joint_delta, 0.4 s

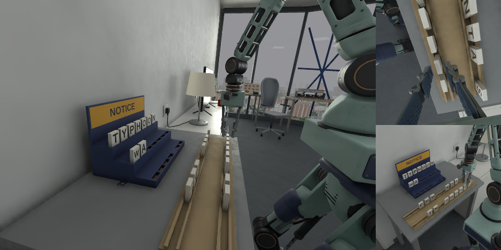R joints 20 25 -12 127 10 30 -129, 348 -194 84, -2 1 -100, 100 -2 -2, 30. Torso joints 373. Base. Camera 392 544 312, 18 -94 -28, -98 -21 6

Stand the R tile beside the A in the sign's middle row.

R504516506500504484497500 B500500500
